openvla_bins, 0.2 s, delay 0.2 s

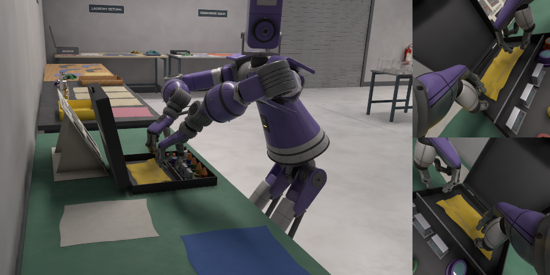R -180 52 1566, -3 96 27, -78 14 -60, 19, tips 15 30 124, 24 63 125, 7 64 125, -10 40 66. L -123 99 1407, -3 96 27, 99 6 -12, 19, tips 15 -29 124, 24 -64 125, 6 -64 125, -10 -41 66. Base. Camera 556, 3 -96 -27

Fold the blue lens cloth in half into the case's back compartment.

128 128 128 128 128 128 49 128 128 128 128 128 128 128 128 128 128 128 128 128 128 128 128 128 128 51 128 128 128 128 128 128 128 128 128 128 128 128 127 148 128
